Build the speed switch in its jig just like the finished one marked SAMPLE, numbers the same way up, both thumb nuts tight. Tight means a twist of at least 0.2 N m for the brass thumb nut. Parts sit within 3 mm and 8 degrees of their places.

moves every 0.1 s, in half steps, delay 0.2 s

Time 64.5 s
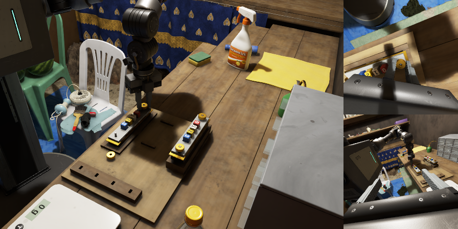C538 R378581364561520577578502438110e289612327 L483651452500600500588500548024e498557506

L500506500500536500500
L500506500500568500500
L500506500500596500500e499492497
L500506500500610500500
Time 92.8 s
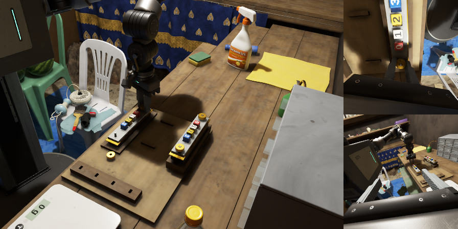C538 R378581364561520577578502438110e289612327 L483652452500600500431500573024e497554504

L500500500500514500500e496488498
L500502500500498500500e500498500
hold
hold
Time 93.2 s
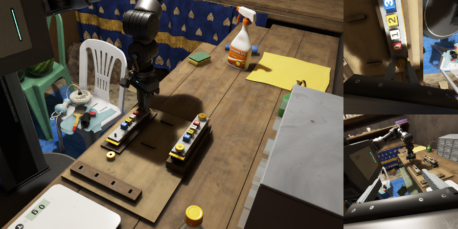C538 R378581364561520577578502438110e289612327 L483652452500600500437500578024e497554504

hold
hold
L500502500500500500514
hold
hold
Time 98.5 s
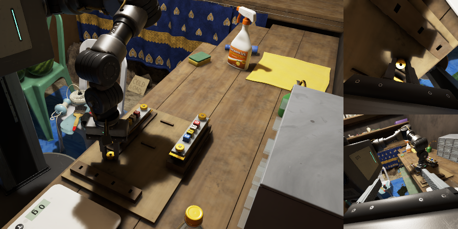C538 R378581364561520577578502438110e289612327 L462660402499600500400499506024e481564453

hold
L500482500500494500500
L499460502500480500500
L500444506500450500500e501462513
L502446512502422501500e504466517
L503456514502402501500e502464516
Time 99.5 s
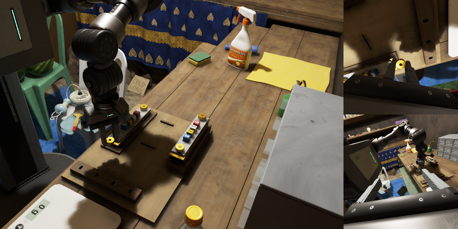C538 R378581364561520577578502438110e289612327 L462646404499600500424500435024e483555458

L501496513502398501500e503496508
L502498512502400501500e502488510
L501500509500406500500e503496508
L501502509500418500500e507506509
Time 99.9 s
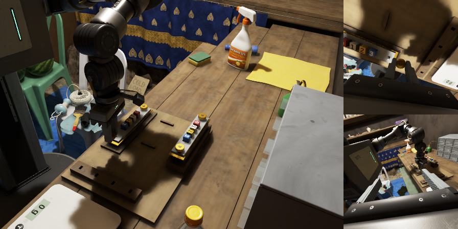C538 R378581364561520577578502438110e289612327 L463645407499600500487500401024e483553460

L500502511500426500500e503498508
L502502510500422500500e501490507
L502500512500410500500e503496508
L501502513502402501500e510506513
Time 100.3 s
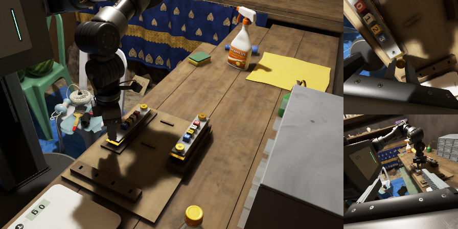C538 R378581364561520577578502438110e289612327 L463645409500600500544500410024e484553462

L501502513502398501500e504496510
L503504514500396500500e505492513
L503502514500398500500e507500514
L501502518500406500500e511510515
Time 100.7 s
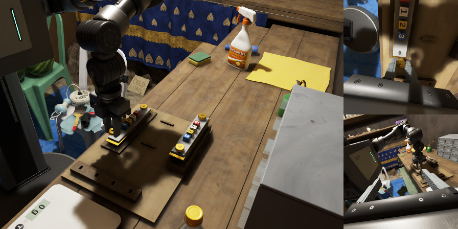C538 R378581364561520577578502438110e289612327 L463645411500600500591501459024e485553464

L503504519500420500500e507502514
L503510514500446500500e504494510
L501512507500472500500e500490504
L498510504500488500500e498494499
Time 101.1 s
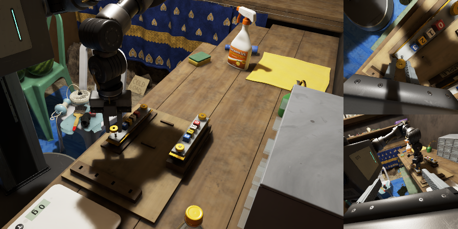C538 R378581364561520577578502438110e289612327 L464645415500600500598500519024e487553467

L500506500
hold
hold
hold
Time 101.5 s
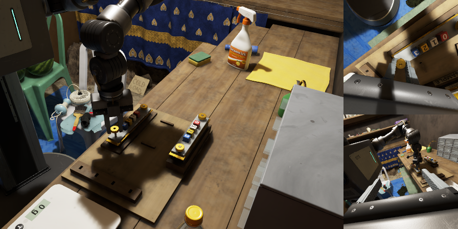C538 R378581364561520577578502438110e289612327 L464647415500600500596500527024e487553467

hold
L502504501
L502508501
L502512501
L500512500
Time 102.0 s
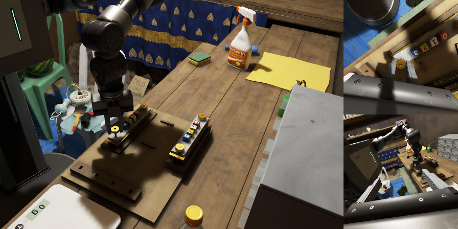C538 R378581364561520577578502438110e289612327 L464647415500600500596500527024e487553467

L500512500
L500512500
L500512500
L500512500
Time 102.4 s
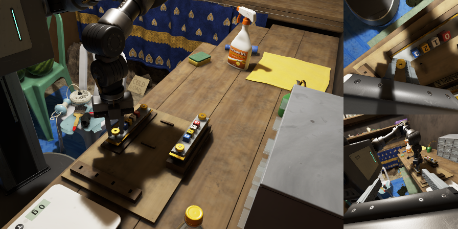C538 R378581364561520577578502438110e289612327 L464649415500600500596500527024e487555466

L500512500
L500510500
L500502500
hold
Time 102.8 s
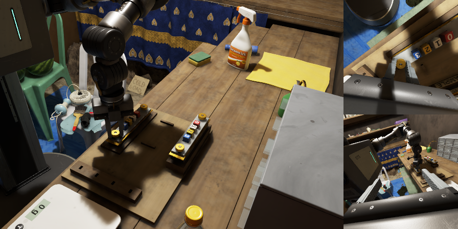C538 R377581364561520577578501438110e289612327 L464651416500600500596500527024e487556466

hold
hold
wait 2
L502504501500516500500
L501504503500536500500
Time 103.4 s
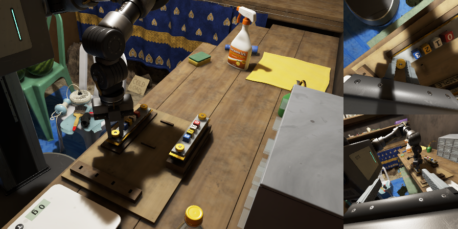C538 R378581364561520577578502438110e289612327 L464651415500600500596500527024e487556466

L501504503500568500500
L501504503500594500500e494484498
L501504503500610500500
L501504503500614500500
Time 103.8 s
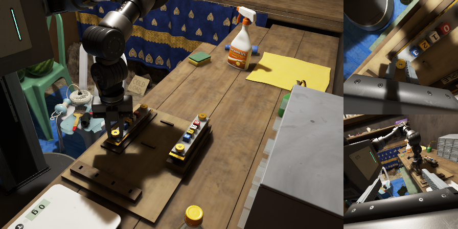C538 R378581363561520577578502438110e289612327 L464651416500600500600500494024e487554466

L501504503500612500500e490480494
L501504503500612500500
L501504503501612498500
L501504503501612498500
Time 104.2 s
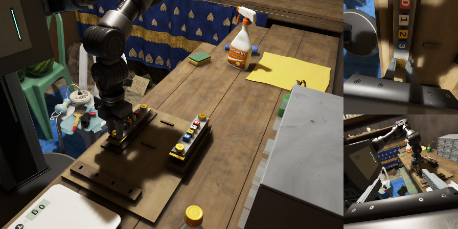C538 R378581364561520577578502438110e289612327 L464651416499600500566500425024e485550465

L501504503500612500500e488480493
L501504503500614500500
L501504503500614500500
L500504500498614499500
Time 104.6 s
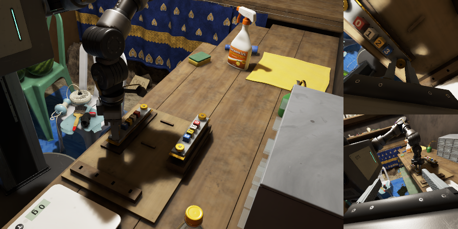C538 R378581364561520577578502438110e289612327 L464651416499600500494500400024e483547464

L500504500498612499500e500498500
L500504500498612499500
L500504500500612500500
L500504500500612500500e502504501
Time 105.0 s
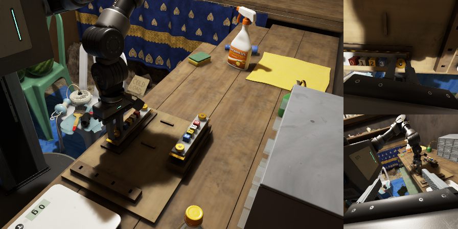C538 R378581364561520577578502438110e289612327 L464651416500600500424500435024e482546463

L500504500500614500500
L500504500500612500500
L500504500500612500500e503502503
L500504500500612500500
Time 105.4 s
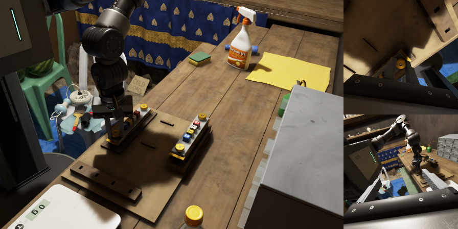C538 R378581364561520577578502438110e289612327 L464651416500600500400500508024e482545463

L500502500500612500500
L500502500498614499500e503500503
L500502500500614500500
L500502500499612502500
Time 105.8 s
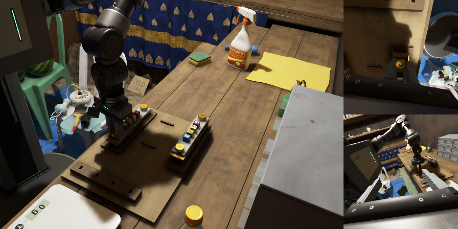C538 R378581364561520577578502438110e289612327 L464651416500600500435500576024e482546463

L502502501500612500500
L500502500498604499500
L500502500500568500500
L500502500500528500500
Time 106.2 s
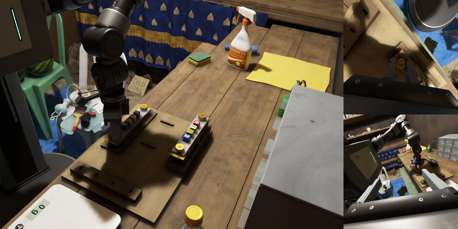C538 R378581364561520577578502438110e289612327 L464651416500600500509500600024e481544463

hold
hold
L500502500500484500510
L502502501500462500508
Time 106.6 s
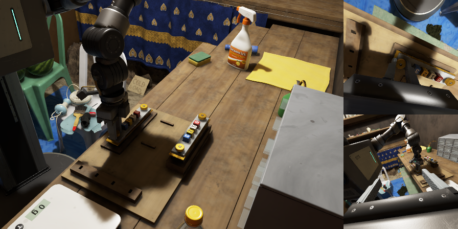C538 R378581364561520577578502438110e289612327 L464651416500600500529500596024e481543462

L502502501500430500500
L500502500500402500500e508510506
L499504502500388500500
L500502500500384500500
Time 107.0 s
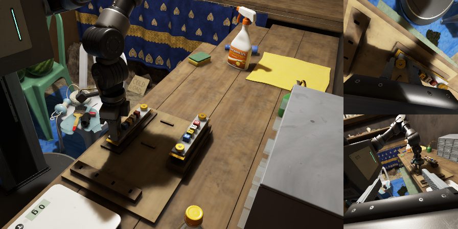C538 R378581364561520577578502438110e289612327 L464651416500600500496500600032e482545463

L500502500500384500500
L500502500500384500500
L500504500500386500500e507514505
L500502500500386500500
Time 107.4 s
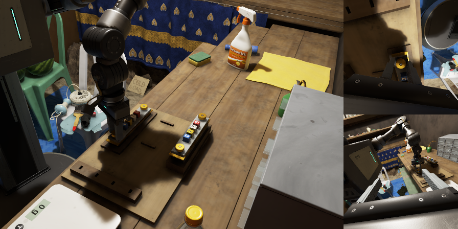C538 R378581364561520577578502438110e289612327 L464651416500600500424500565032e485550465

L500500500500384500500
L500502500500384500500
L500504500500384500500e506514502
L500502500500384500500
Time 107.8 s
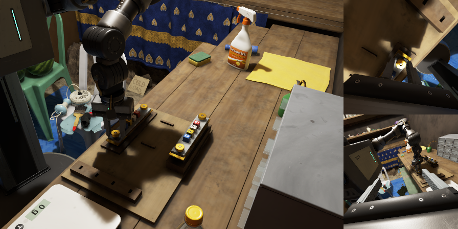C538 R378581364561520577578502438110e289612327 L464651416500600500401500490032e486553466

L499502502502384501500
L499502502502384501500
L500502500500384500500e507514505
L500502500500386500500
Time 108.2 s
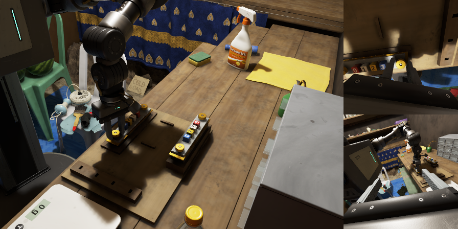C538 R378581364561520577578502438110e289612327 L464651416500600500440500420032e488557466

L500502500500384500500e502506501
L500502500500384500500e495492496
L500502500500384500500
L500502500500384500500e500502500
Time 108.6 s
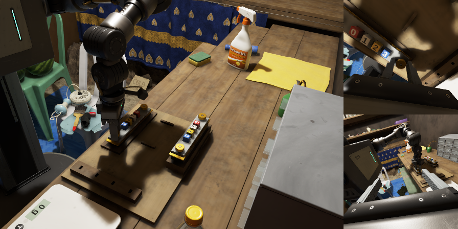C538 R378581364561520577578502438110e289612327 L464651416500600500517500401032e488558467

L500502500502384501500e497494497
L500502500502384501500e497492497
L500502500500386500500
L499502502500384500500e503506503
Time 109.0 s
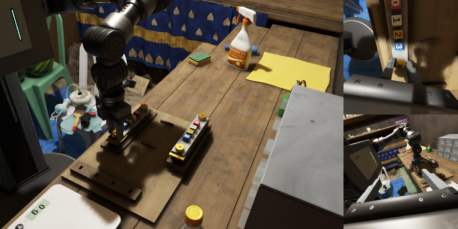C538 R378581364561520577578502438110e289612327 L464651416500600500583500445032e488557466

L499502502500384500500e498494499
L500502500500394500468e496488498
L500502500500446500500
L500504500500508500500
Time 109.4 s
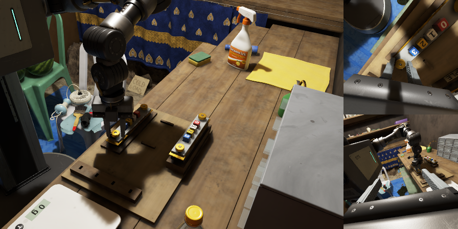C538 R378581364561520577578502438110e289612327 L464651416500600500597500523032e488557466

L500504500500564500500
L500504500500598500500
L500504500500616500500e494482498
L500504500500618500500
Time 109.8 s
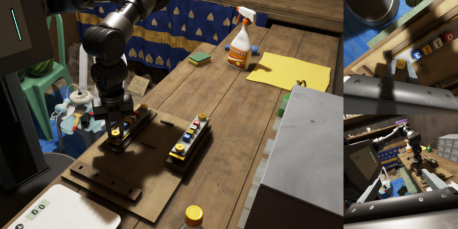C538 R378581364561520577578502438110e289612327 L464651416500600500599500510024e487556466

L500504500500618500500
L500504500500616500500e493478497
L500504500500618500500
L500502500500618500500
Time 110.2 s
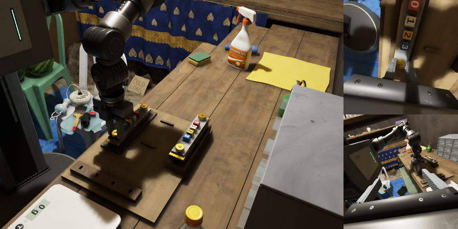C538 R378581364561520577578502438110e289612327 L464651416500600500575500433024e486553465

L500502500500616500500e491480496
L500502500500616500500
L499502502500616500500
L499502502500618500500e490480494
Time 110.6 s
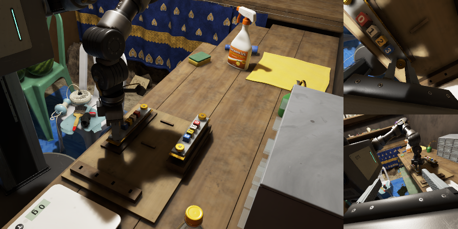C538 R378581364561520577578502438110e289612327 L464651416500600500502500400024e484549464

L499502502500618500500
L500502500500618500500e498494499
L500502500500618500500
L502502501500618500500
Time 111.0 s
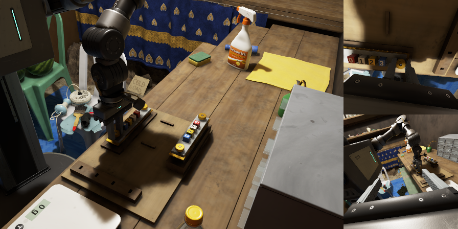C538 R378581364561520577578502438110e289612327 L464651416500600500428500431024e482546463

L502502501498616499500e501500503
L500502500500618500500
L500502500500618500500
L500502500500618500500e503502503
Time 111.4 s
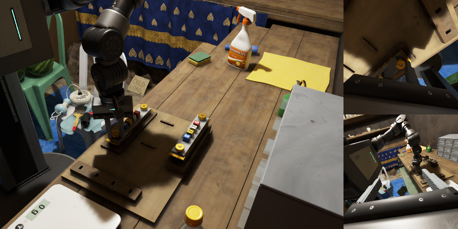C538 R377581363561520577578502438110e289612327 L464651416500600500400500506024e482546463

L500502500500618500500
L502502501499616502500
L502502501500618500500e503500503
L499502502500616500500
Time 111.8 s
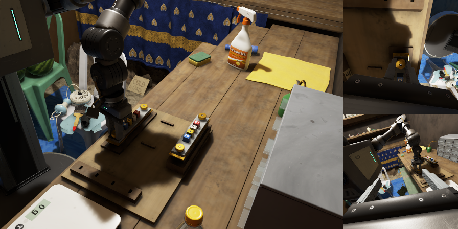C538 R378581364561520577578502438110e289612327 L464651416500600500437500578024e482545463

L500502500500618500500
L500502500500610500500
L500502500500572500500
L500502500500530500500
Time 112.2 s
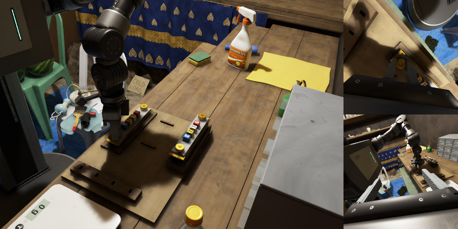C538 R378581364561520577578502438110e289612327 L464651416500600500514500599024e482545462

hold
hold
L500502500500484500510
L500502500500462500508
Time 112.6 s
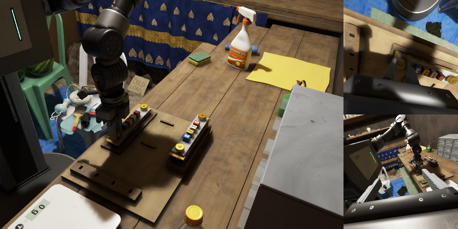C538 R378581364561520577578502438110e289612327 L464651416500600500536500593024e481544462

L500502500500428500500
L502502501500402500500
L502502501500386500500
L501502503500382500500e510514508
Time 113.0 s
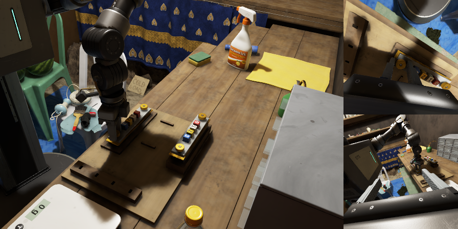C538 R378581364561520577578502438110e289612327 L464651416500600500501500600032e483547463

L500502500500382500500
L498502499500384500500
L500502500500384500500
L500502500500382500500e507514505
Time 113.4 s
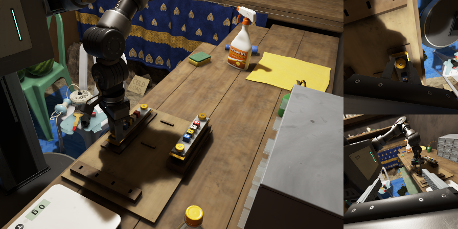C538 R378581364561520577578502438110e289612327 L464651416500600500428500569032e485550465

L500502500500382500500
L500502500500384500500
L500502500500382500500
L499504502500384500500e506514502
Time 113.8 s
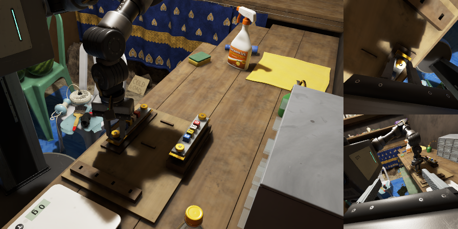C538 R378581364561520577578502438110e289612327 L464651416500600500400500493032e487554466

L499502502500384500500
L500502500500382500500
L500502500502382501500
L500502500502382501500e500498500
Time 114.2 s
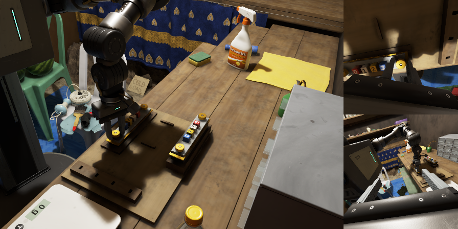C538 R378581364561520577578502438110e289612327 L464651416500600500437500422032e488558467

L500502500500382500500e496488498
L500502500500382500500
L500502500500382500500
L500502500500384500500e498494499
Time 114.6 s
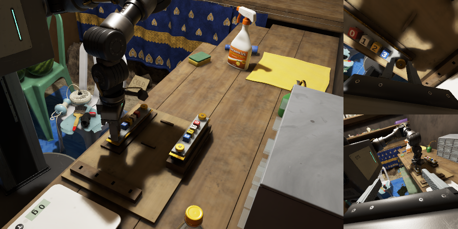C538 R378581364561520577578502438110e289612327 L464651416500600500515500401032e488558467

L500502500500384500500e495488496
L500500500500382500500
L500502500500382500500e502506501
L499504502499382502500e496490498
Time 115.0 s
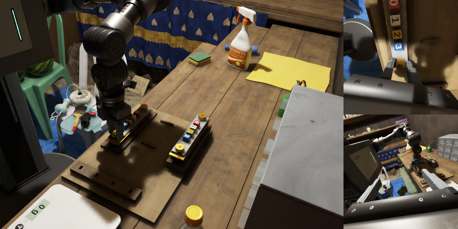C538 R378581364561520577578502438110e289612327 L464651416500600500583500444032e488558467

L500502500499382502500
L499502502502394501468
L500502500502444501500
L500504500500506500500
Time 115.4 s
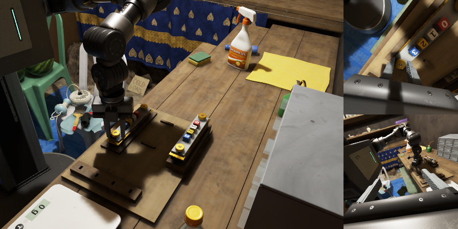C538 R378581364561520577578502438110e289612327 L464651416500600500598500522032e488559467

L500504500498564499500e496488498
L500504500500598500500
L500504500500614500500
L500504500500618500500e493478497
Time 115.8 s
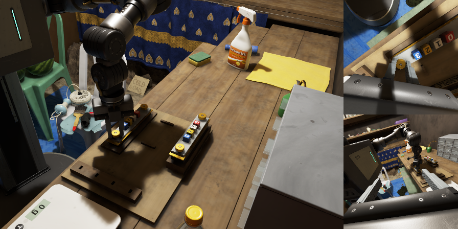C538 R378581364561520577578502438110e289612327 L464651416500600500599500510023e488557466

L500504500500618500500
L500504500500618500500
L500504500500618500500
L500504500500618500500e490476494
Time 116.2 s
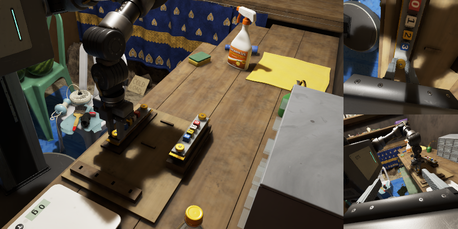C538 R378581364561520577578502438110e289612327 L464651416500600500575500434023e486554466

L500504500500616500500
L500504500500616500500
L500504500500618500500
L500504500500618500500e491478496
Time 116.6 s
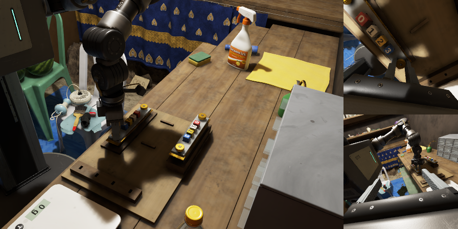C538 R378581364561520577578502438110e289612327 L464651416500600500502500400023e485550464

L500504500498616499500
L500504500498618499500
L500504500500616500500
L499504502500618500500e500498500
